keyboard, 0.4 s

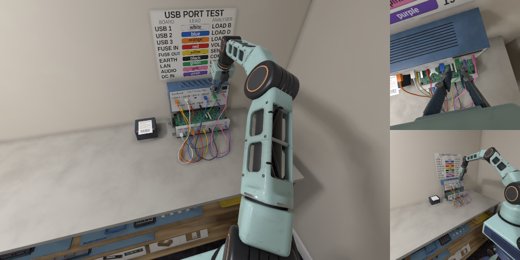R 112 446 816, -10 92 39, 97 1 25, 22. Base. Camera 1555, 0 67 74, 100 0 0

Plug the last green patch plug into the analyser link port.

> a50 r50 s73 k3 l1 z40
